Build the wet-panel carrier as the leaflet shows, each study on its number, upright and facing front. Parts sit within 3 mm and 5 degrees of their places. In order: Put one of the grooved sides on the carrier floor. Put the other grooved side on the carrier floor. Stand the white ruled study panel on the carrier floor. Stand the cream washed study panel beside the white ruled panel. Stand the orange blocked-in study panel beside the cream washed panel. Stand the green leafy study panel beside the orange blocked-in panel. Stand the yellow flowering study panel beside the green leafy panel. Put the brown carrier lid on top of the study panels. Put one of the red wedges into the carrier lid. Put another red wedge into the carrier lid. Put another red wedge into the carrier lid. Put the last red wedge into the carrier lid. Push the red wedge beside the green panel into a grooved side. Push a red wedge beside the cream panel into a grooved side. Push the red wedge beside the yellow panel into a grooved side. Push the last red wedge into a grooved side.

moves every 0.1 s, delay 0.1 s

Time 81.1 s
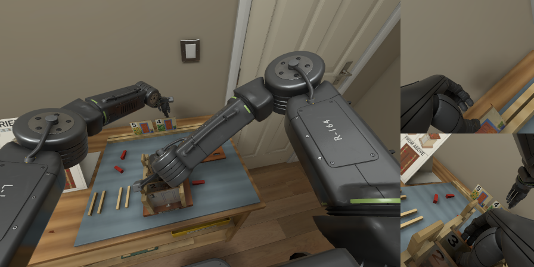C544 R462609315484599498452494587018t513524604i518554605m503555605r489555602l476556592e544533320 L457609395515599508508507401021t513478605i518444606m503443605r490443602l477441592e430553298 E488544

R508461515t500497500i500504500m500503500r500503500l501504500 L501523498t500496500i500504500m500503500r500503500l500503500
R519464529500502498500t500491500i500509500m500509500r500509500l501509500e531475491 L501517497t500494500i500506500m500505500r500505500l500505500
R529471541500503497500 L501509497500500500500i500506500
R537479550500503496500l500506500 Lt500495500i500506500m500505500r500505500l500505500
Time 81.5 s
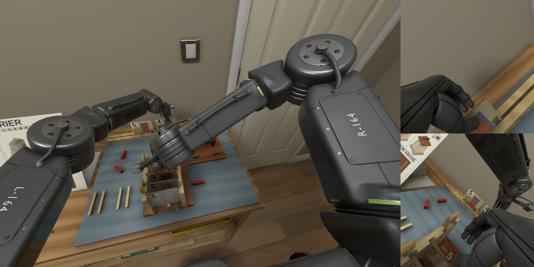C544 R467598322486599498453495588031t513517604i518561605m503561605r489562602l477564592e553526317 L457615395515599508508507401012t513473605i518449606m503447605r490447602l477445592e431557298 E488544

R541485555500504495500 Lt500495500i500506500m500505500r500505500l500506500
R543493557501504495500 Lt500495500i500506500m500505500r500505500l500506500
R543502557501504495500e530506496 Lt500495500i500507500m500505500r500505500l500506500
R542513555501504495500e524510498 Lt500498500i500504500m500505500r500505500l500506500
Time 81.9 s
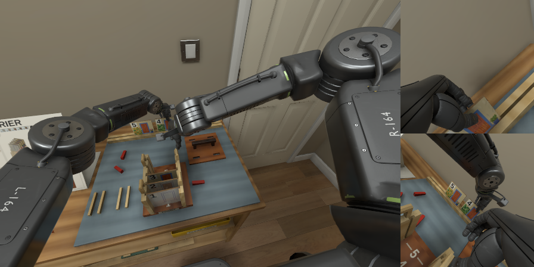C544 R478594338491600499456497590036t513515604i518563605m503564605r489564602l477566592e563525316 L457616395515599508508506401004t513469605i518454606m503452605r490452602l477451592e431557298 E488544

R540521554500504495500e517514501 Lt500500499i500502499m500505500r500505500
R540527553500504495500e512518503 Lt500494498i499505498m500500499r500508500l500507500
R538531551500504495500 Lt501488496i499507498m500500499
R533536543501503495500 Lt501483494i499509497m500501498
